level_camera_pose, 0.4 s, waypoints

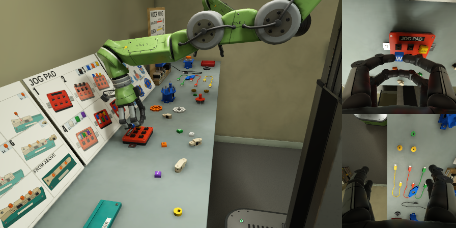R 203 240 1385, 0 100 0, -100 0 8, 126, tips 18 -74 147, 18 74 147, -18 74 147, -18 -74 147. L -121 382 786, 26 97 -5, 19 0 98, 12, tips 18 14 131, 18 -14 131, -18 -6 130, -18 5 130. Base. Camera 445, 0 40 92, 100 1 0
R551560596500600500400500508126t500500500i500500500m500500500r500500500 L470595447526597495519500598012t500500500i500500500m500500500r500500500 B500500500

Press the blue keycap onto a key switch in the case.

L470596446525597495520500598000t501491495i501514492m500513492r500487492
